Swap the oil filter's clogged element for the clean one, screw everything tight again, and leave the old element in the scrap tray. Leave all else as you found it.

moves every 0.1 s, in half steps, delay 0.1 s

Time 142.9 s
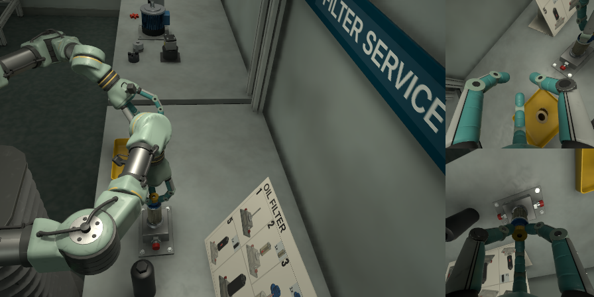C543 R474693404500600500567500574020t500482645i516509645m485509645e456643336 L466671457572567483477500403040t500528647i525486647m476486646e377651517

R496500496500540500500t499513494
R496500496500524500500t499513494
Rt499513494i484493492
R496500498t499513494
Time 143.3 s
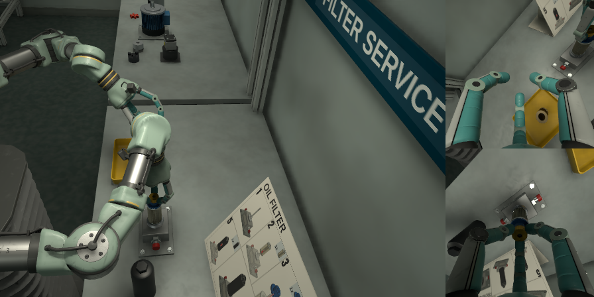C543 R474693404500600500583500555020t500482645i516509645m485509645e455654338 L466671457572567483477500403040t500528647i525486647m476486646e377650517

Rt499513494
Rt499513494
Rt499508497i490495496m511492494
R496500498500496500500t500501499i498499499m502498499
R496500496500488500500t500499500i501501500m499500500
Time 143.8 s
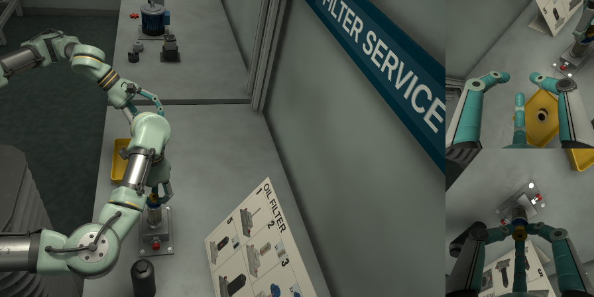C543 R474693404500600500584500554020t500482645i516509645m485509645e455654339 L466671457572567483477500403040t500528647i525486647m476486646e377650517

R496500496500472500500t500497500i502501500m498501500
R498500496500450502500t500496500i503502500m497501500
R498498498500416500500m498501500
R498496498500386500500 L498496498
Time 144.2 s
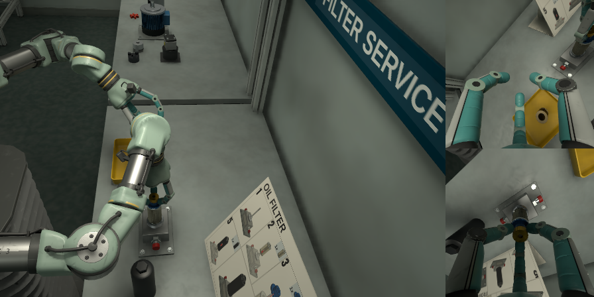C543 R473693404500600500577500564026t500479645i519511645m482511645e455654338 L466671457572567483477500403040t500528647i525486647m476486646e377651517

R498496498502368500500t500498501i502501501m497502501e507450490
R498496498502362500500t500497501i502501501m496502501
R498496498502362500500t500497501i503501501
R498496498502362500500i502501501
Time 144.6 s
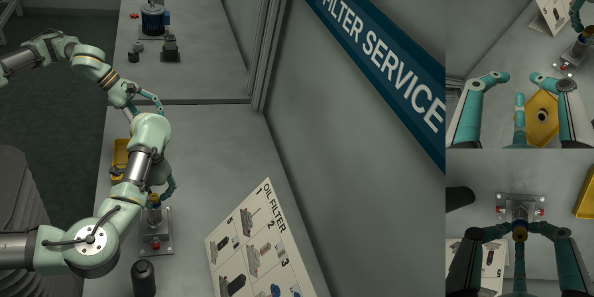C543 R473693404500600500520500598032t500476646i521512646m480512646e456647337 L466671457572567483477500403040t500528647i525486647m476486646e377650517

R498496498502360500500t500498501
R498496498502360500500m499501500
R498496496502360500500
R498496496500360500500
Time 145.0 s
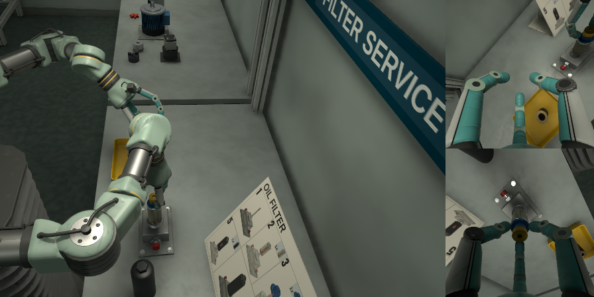C543 R474693404500600500445500584036t500473647i523513647m478513646e456641335 L466671457572567483477500403040t500528647i525486647m476486646e377650517

R498496496500360500500
R498496498500360500500i501500500
R498496498502360500500
R498496498502360500500
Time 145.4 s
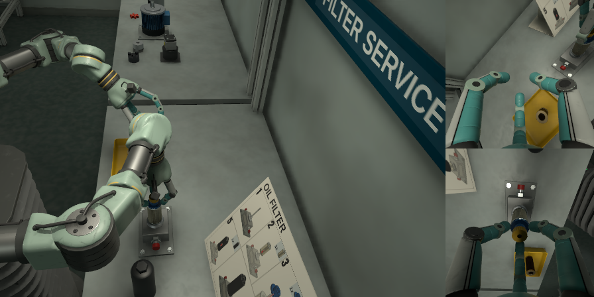C543 R474693404500600500402500520037t500473647i523513647m477514646e456635335 L466671457572567483477500403040t500528647i525486647m476486646e377650517

R498496498502360500500e498484502
R498496498502360500500
R498496498502360500500
R498498498500358500500
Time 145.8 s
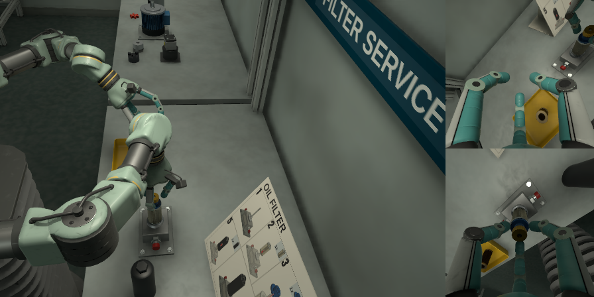C543 R474692404500600500416500445038t500473647i524513647m477514646e456631335 L466671457572567483477500403040t500528647i525486647m476486646e377651517

R498496498500358500500
R496496498500358500500
R498496498502360500500
R498496496502360500500
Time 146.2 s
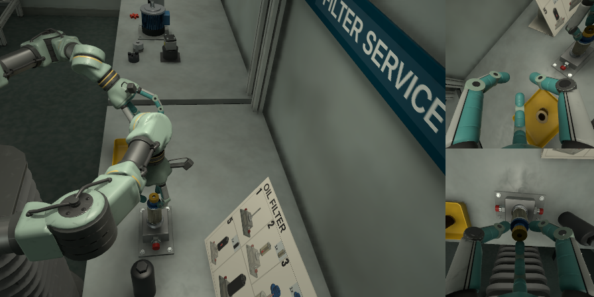C543 R474692404500600500481500402038t500473647i524513647m477514646e455627336 L466671457572567483477500403040t500528647i525486647m476486646e377651517

R498498496502360500500
R498496498502360500500
R498496498502360500500
R498496498502360500500
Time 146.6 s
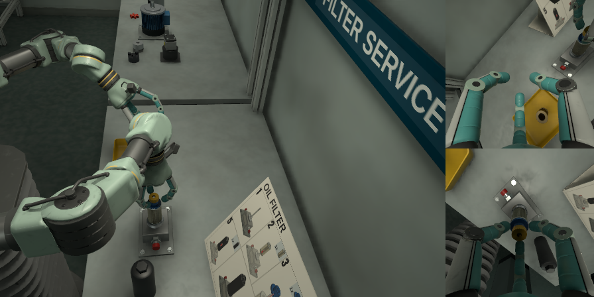C543 R473692404500600500556500417038t500473647i524513647m477514646e455624336 L466671457572567483477500403040t500528647i525486647m476486646e377651517

R498498496500360500500
R498496498500360500500
R496498496500360500500e500498506
R498496498502358500500
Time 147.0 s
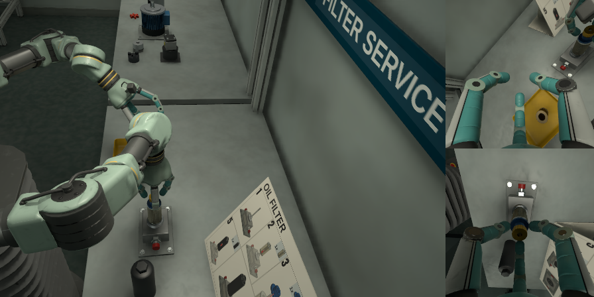C543 R473692404500600500598500481038t500473647i524513647m477514646e454621337 L466671457572567483477500403040t500528647i525486647m476486646e377651517

R498496498502358500500
R498498498502376500500
R498498498500416500500
hold
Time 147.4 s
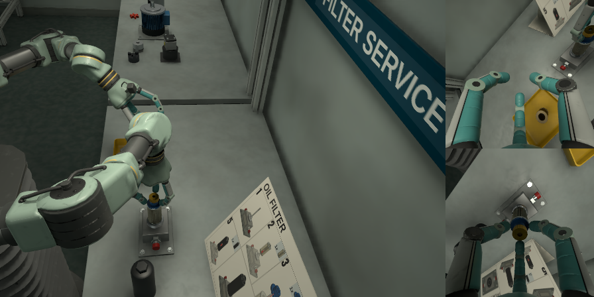C543 R474692404500600500583500555038t500473647i524513647m477514646e454620337 L466671457572567483477500403040t500528647i525486647m476486646e377650517

R498496498
hold
hold
Rt500503500i498499500m502499500
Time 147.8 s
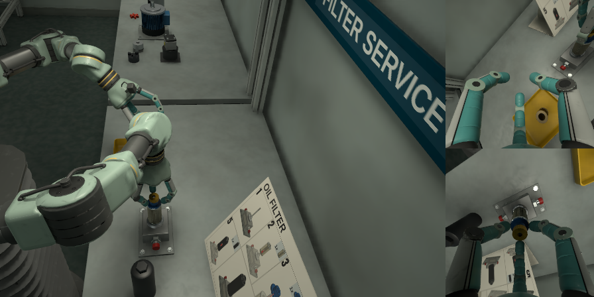C543 R474692404500600500572500570038t500473647i524513647m477514646e454620337 L466671457572567483477500403040t500528647i525486647m476486646e377650517

Rt500511500i491495500m509495500
Rt500504499i495498499m504497499
Rt500502500i498500500m501499500
Rt500501500i498499500m502499500
Rt500508498i491495497m508495497
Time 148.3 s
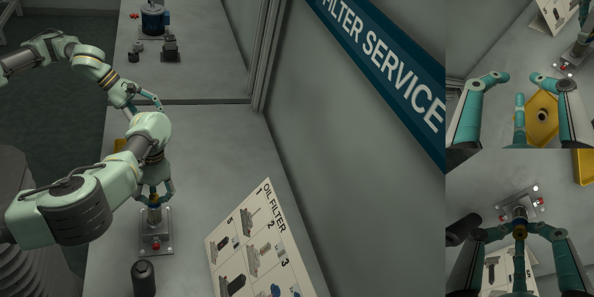C543 R473692404500600500572500570026t500479646i518511646m482511646e454620337 L466671457572567483477500403040t500528647i525486647m476486646e377650517

Rt500514494i484490492m516491492
Rt500515492i482489489m517490490
R498498496500502500500t500512494i486492492m513493493
R498496496500536500500t500511495
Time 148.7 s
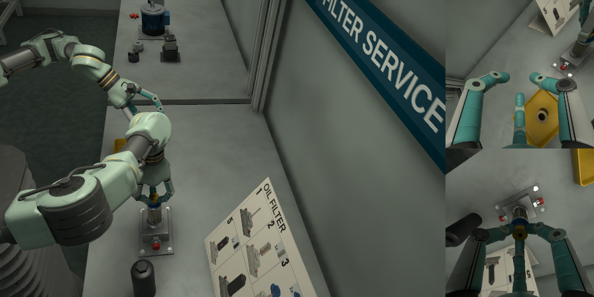C543 R473692404500600500572500570020t500482646i516509646m485509645e454620337 L466671457572567483477500403040t500528647i525486647m476486646e377650517

R498496496500580500500
R498496498500616500500
R498496498500634500500
R498496498500642500500t500512495i484493492m513491493
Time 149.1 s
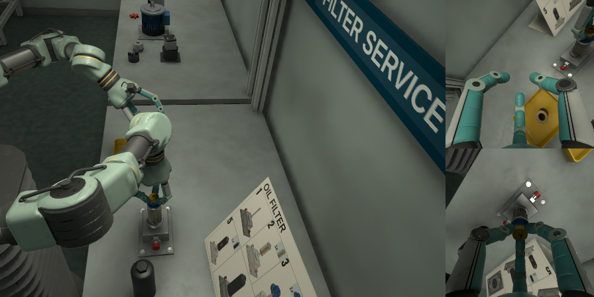C543 R473692404500600500594500533020t500482646i517509646m485510645e454620337 L466671457572567483477500403040t500528647i525486647m476486646e377650517

R498498498498644500500t500513494i482492491m515489492
R498498498498644500500t500515493i480491489m517488490
R498498496498644500500t500516492i480490488m518488489e504524500
R498498496498644498500
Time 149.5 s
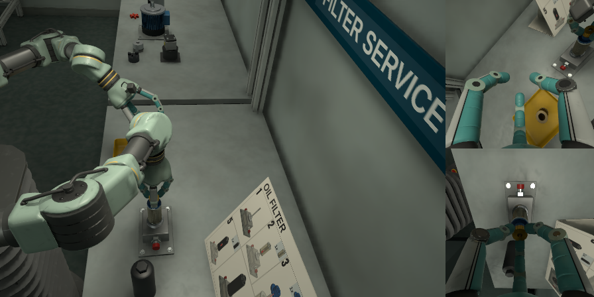C543 R473692404499600500590500456020t500482646i516509646m485509645e454622337 L466671457572567483477500403040t500528647i525486647m476486646e377650517

R498496496500644498500
R496498498500644498500
R496498498500644500500
R498498498498644500500
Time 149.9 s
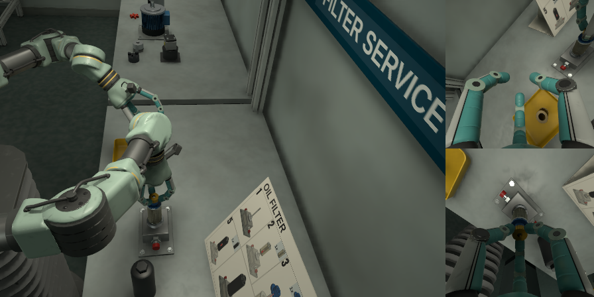C543 R473692404500600500530500405020t500482646i516508645m485509645e455625336 L466671457572567483477500403040t500528647i525486647m476486646e377650517

R498498498498644500500i480492489
R498498498498644500500
R496498498500644500500
R496498496500646500500e504530500
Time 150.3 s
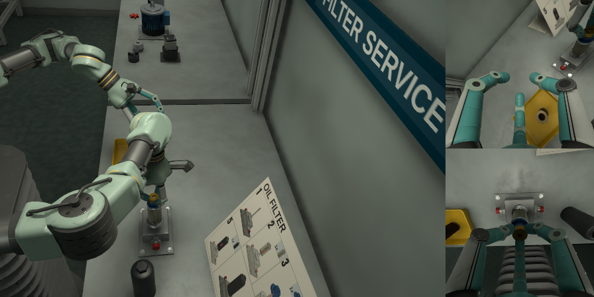C543 R474692404500600500452500412020t500482646i516509646m485509645e455628336 L466671457572567483477500403040t500528647i525486647m476486646e377650517

R496498496500644500500
R496498496498644500500
R496498498498644500500
R496498498498644500500
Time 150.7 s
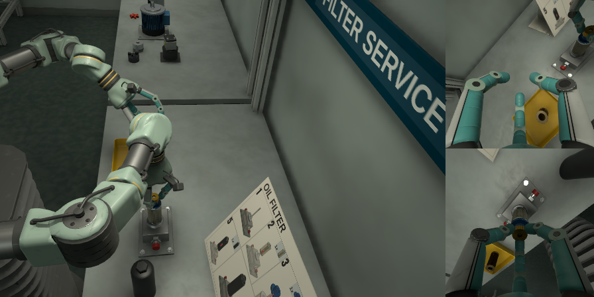C543 R474692404500600500403500474020t500482646i516509645m485509645e456632335 L466671457572567483477500403040t500528647i525486647m476486646e377650517

R496498498498644500500
R496498498498644500500e500536504
R496498498498644500500
R496498498500644500500
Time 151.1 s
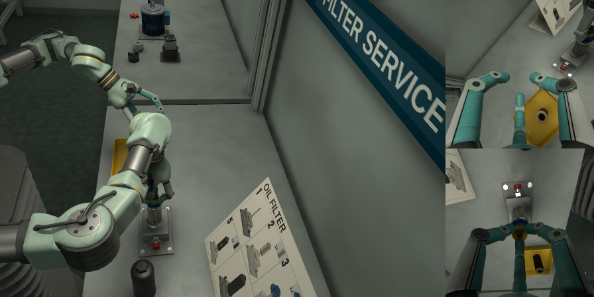C543 R474692404500600500415500552020t500482646i516509645m485509645e456636335 L466671457572567483477500403040t500528647i525486647m476486646e377650517

R496498498500644500500
R496498498500644500500
R496498498498644500500
R498498498498644500500
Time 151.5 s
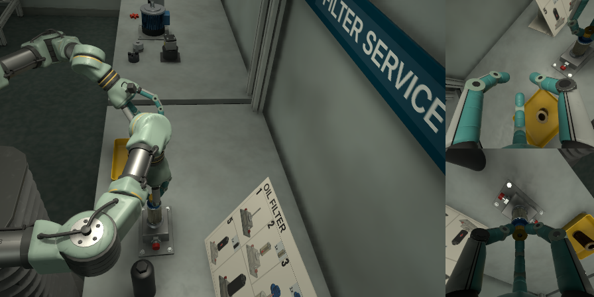C543 R474692404500600500479500598020t500482646i516509645m485509645e456642335 L466671457572567483477500403040t500528647i525486647m476486646e377651517

R498498498498644500500
R498498498500632500500e495540510
R498498498500618500500
R498498498500602500500e492548519
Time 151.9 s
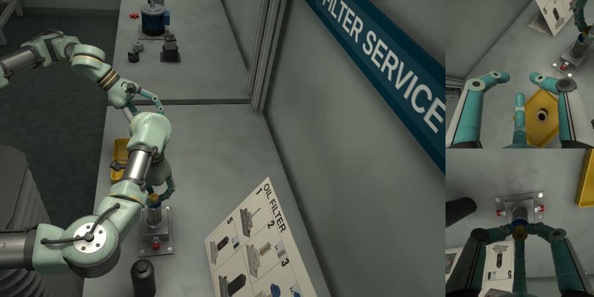C543 R473692404500600500554500584020t500482646i516509646m485509645e456646337 L466671457572567483477500403040t500528647i525486647m476486646e377651517

R498498498500574500500t500512495i484494493m514490492
R498498498500544500500t500510496i486495494m512491493
Rt500511495i486495493
hold
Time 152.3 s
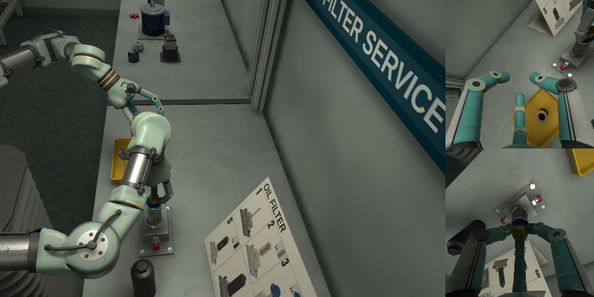C543 R473692404500600500582500557020t500482646i516509646m484509646e455653338 L466671457572567483477500403040t500528647i525486647m476486646e377650517

hold
hold
R498498496500496500500t500507497i491497496m508494496
R498498496500492500500t500501500i498499500m502499500
R498498496500480500500t500499500i501500500m499501500
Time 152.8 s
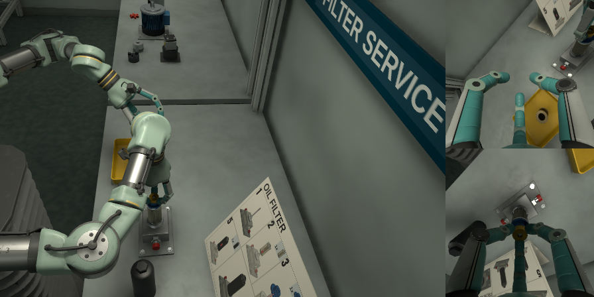C543 R473692404500600500583500556021t500482646i516510646m484509646e455653339 L466671457572567483477500403040t500528647i525486647m476486646e377650517

R498498498500460500500t500497500i502501500m498501500
R498498498500428500500t500496499i503501499m497502499
R498498498502396500500t500494500i505503500m495503500
R498496498502374500500t500495500m495503500
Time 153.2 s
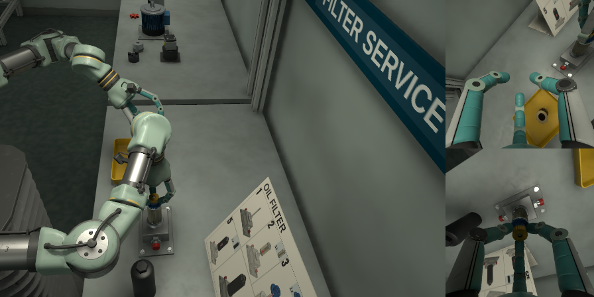C543 R474692404500600500565500576027t500478646i518511646m481511646e455652338 L466671457572567483477500403040t500528647i525486647m476486646e377650517

R496496498502364500500i504502501
R498496498502362500500t500498500
R498498498502360500500
R498498496502360500500m500500501
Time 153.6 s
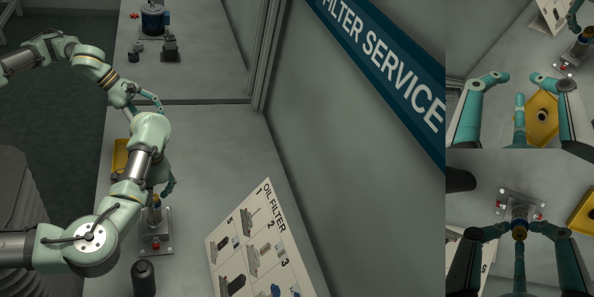C543 R473692404500600500496500600037t500473646i523513647m477513646e456646337 L466671457572567483477500403040t500528647i525486647m476486646e377650517

R498498496502360500500
R496496498502360500500
R498496498502360500500
R498496498502360500500
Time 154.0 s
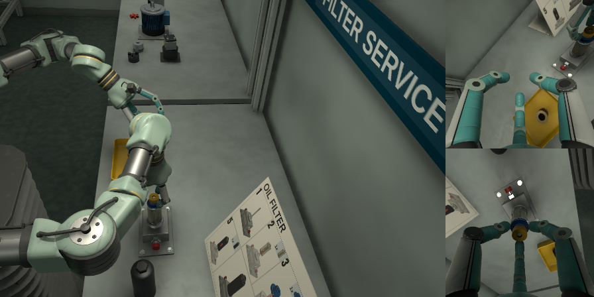C543 R473693404500600500426500567037t500473646i523513647m477513647e456641335 L466671457572567483477500403040t500528647i525486647m476486646e377650517

R498498498500360500500
R498498498500362500500
R498498498502360500500e498478502
R498496498502360500500
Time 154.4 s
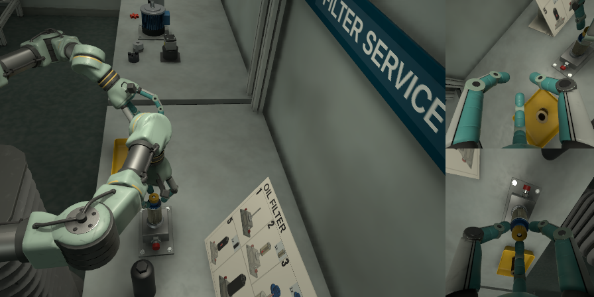C543 R473693404500600500400500495037t500473646i523513647m477513647e456635335 L466671457572567483477500403040t500528647i525486647m476486646e377650517

R498496496502360500500
R498496496502360500500
R496496498502360500500
R496498498502360500500
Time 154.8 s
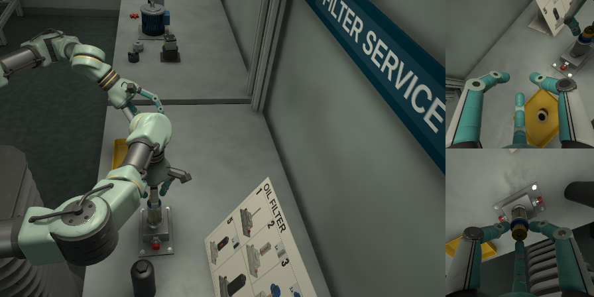C543 R473693404500600500433500426037t500473646i523513647m477513647e456631335 L466671457572567483477500403040t500528647i525486647m476486646e377651517

R498496498502360500500e498486506
R498498498502360500500
R498498498502360500500
R498498498502360500500
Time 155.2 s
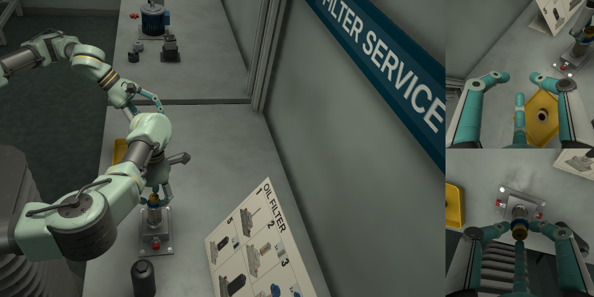C543 R473693404499600500505500400037t500473646i523513647m477513647e455628335 L466671457572567483477500403040t500528647i525486647m476486646e377651517

R498496498502360500500
R498496496500360500500
R498496496502360498500
R498498496502360500500
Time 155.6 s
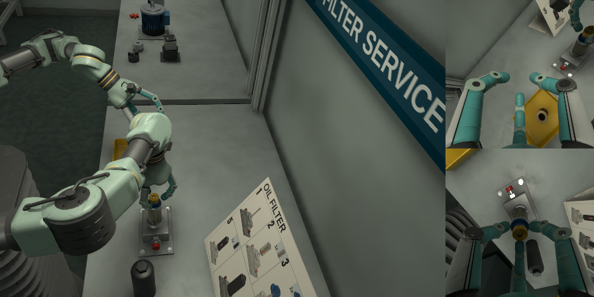C543 R473692404500600500574500433037t500473646i523513647m477513647e455625336 L466671457572567483477500403040t500528647i525486647m476486646e377651517

R498498498502360500500
R498498498500360500500
R498496498500360500500
R498498498500360500500
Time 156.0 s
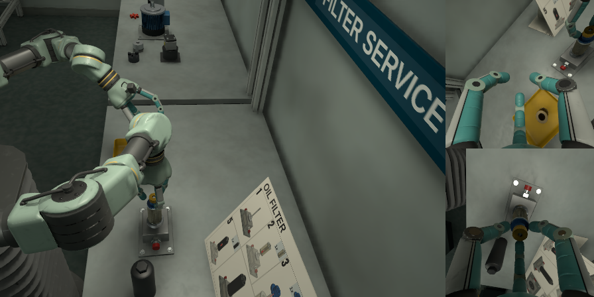C543 R473693404500600500600500505037t500473646i523513647m477513647e454622337 L466671457572567483477500403040t500528647i525486647m476486646e377651517

R498496498502368500500
R498498498502404500500
R498498498502446500500
hold
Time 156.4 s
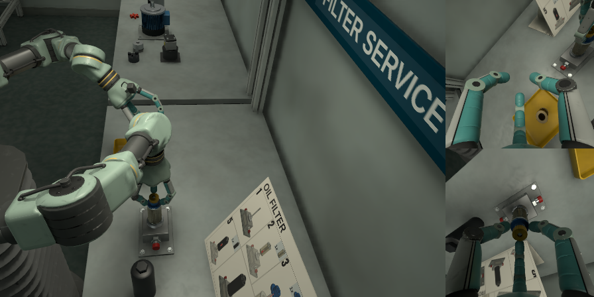C543 R473692404500600500575500566037t500473646i523513647m477513647e454620337 L466671457572567483477500403040t500528647i525486647m476486646e377651517

R498498496500494500500
hold
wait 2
Rt500508500i496497500m505497500
Rt500510500
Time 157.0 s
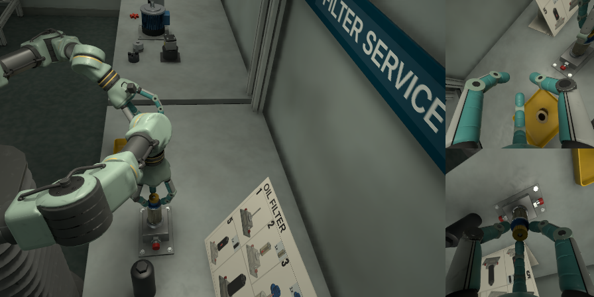C543 R473693404500600500572500570037t500473646i523513647m477513647e454620337 L466671457572567483477500403040t500528647i525486647m476486646e377651517

Rt500507501i495497500m505497500
Rt500504500i495497500m505497500
Rt500499500i495497500m504498500
Rt500505497i495497497m505497497
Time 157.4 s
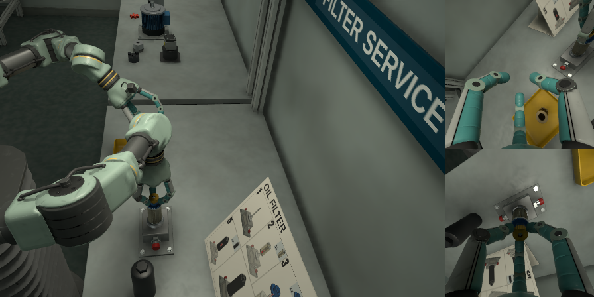C543 R473693404500600500572500570024t500481647i518510647m482510647e454620337 L466671457572567483477500403040t500528647i525486647m476486646e377651517

Rt500511495i489494493m512494493
Rt500516492i482490489m518490489
R498496498500524500500t500516493
R498496500500566500500i482490490e504516504
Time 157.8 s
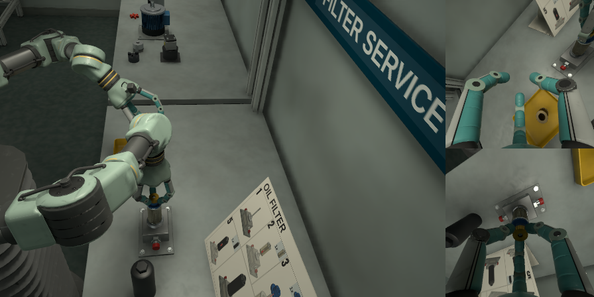C543 R473693404500600500572500570020t500482646i517509646m484509646e454620337 L466671457572567483477500403040t500528647i525486647m476486646e377651517

R498494500500606500500t500515493i481489489m517490490
R498496500500630498500t500516492i480489488m519489489
R498496498500640498500
R500496498500644498500
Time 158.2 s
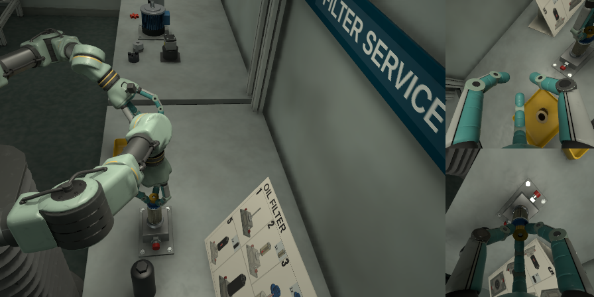C543 R473693404500600500595500530019t500483646i516509646m485508646e454622337 L466671457572567483477500403040t500528647i525486647m476486646e377650517

R500496498500644500500
R500496498498646500500
R500496498498644500500
R500496496498644500500e504524502
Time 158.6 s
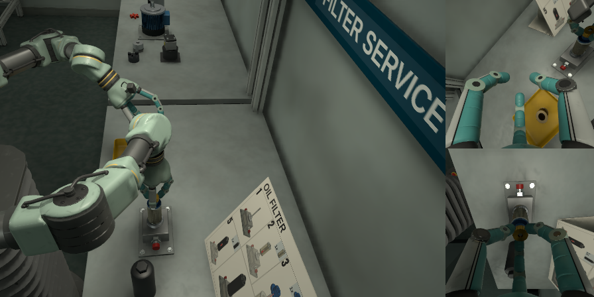C543 R473693404500600500588500452019t500483646i516509646m484508646e455624336 L465671457572567483477500403040t500528647i525486647m476486646e377650517

R500496496500644498500
R500496494500646498500
R500496494498646498500
R500496494498644500500i481488488m520491488
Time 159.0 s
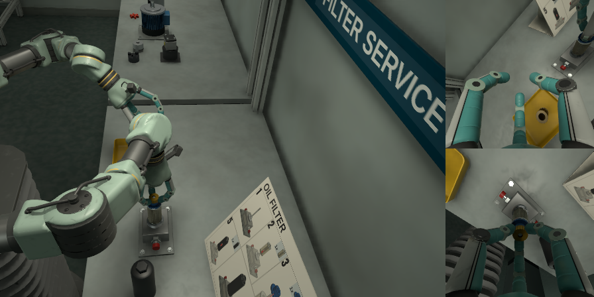C543 R473693404500600500526500403019t500483646i516509646m484508646e455627336 L466671457572567483477500403040t500528647i525486647m476486646e377651517

R498496494498644500500
R498496494498644500500
R498496494498644500500
R498496494498644500500e502528502
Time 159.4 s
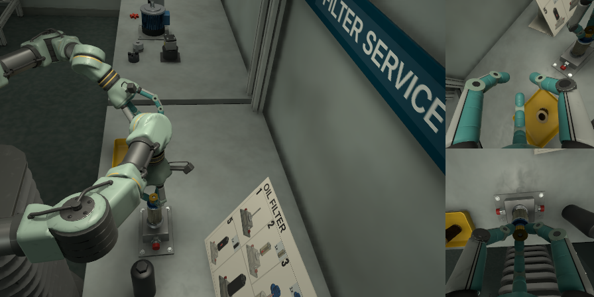C543 R473693404500600500448500414019t500483646i516509646m484508646e456630335 L466671457572567483477500403040t500528647i525486647m476486646e377650517

R496496494498646500500
R496496494498646500500
R496496494498646500500
R496496494498644500500
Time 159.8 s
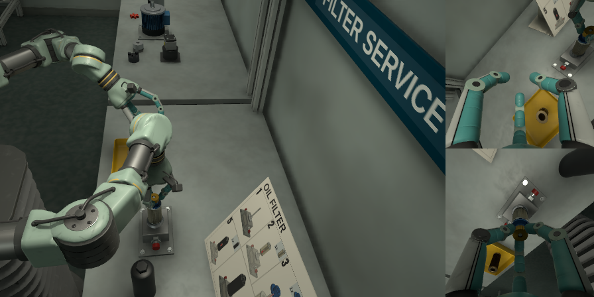C543 R474693404500600500402500479019t500483646i516509646m484508646e456634335 L466671457572567483477500403040t500528647i525486647m476486646e377651517

R494496494498644500500
R494496494500644500500e502536504
R494496496500644500500
R494496496500644500500
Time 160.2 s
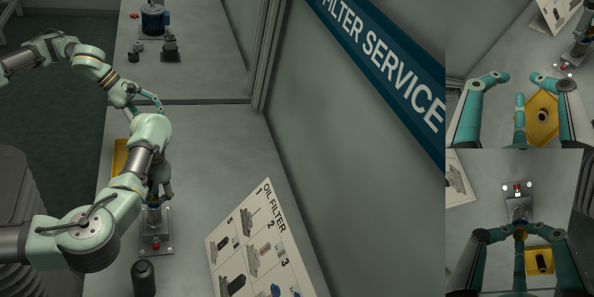C543 R474693404500600500417500556019t500483646i516509646m484508646e456638335 L466671457572567483477500403040t500528647i525486647m476486646e377651517

R494496496498644502500
R494496498498644502500
R494496498498644502500
R494496498500644500500e495542512
